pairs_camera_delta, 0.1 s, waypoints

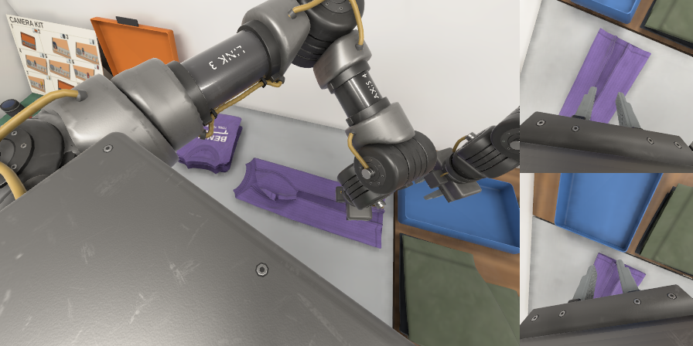R 440 40 608, 9 37 92, 28 88 -38, 36. L 242 73 595, 27 26 93, -5 96 -26, 36. Base. Camera 714, 0 -52 -86

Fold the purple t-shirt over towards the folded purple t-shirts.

R: position x=-7 y=-2 z=+12 rotation rx=-2.0 ry=-4.0 rz=-7.5 | L: position x=+12 y=+15 z=+4 rotation rx=-1.5 ry=-2.3 rz=-8.6 | base forward=+0 left=+0 turn_left=+0.0
